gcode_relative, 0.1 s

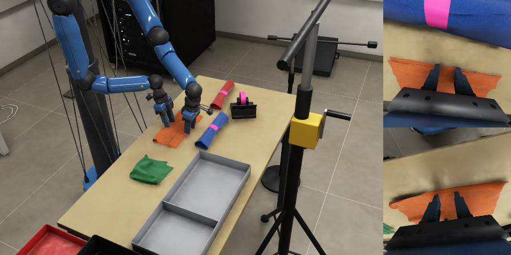R 414 -44 22, 24 0 -97, 1 100 0, 35. L 525 -43 18, -16 0 -99, -1 -100 0, 37. Base. Camera 1289 -1346 1165, -40 69 -60, 89 46 -6

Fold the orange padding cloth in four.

T1 G91 G1 X0.1 Y0.0 Z-1.3
T2 G91 G1 X0.4 Y-0.3 Z-1.0
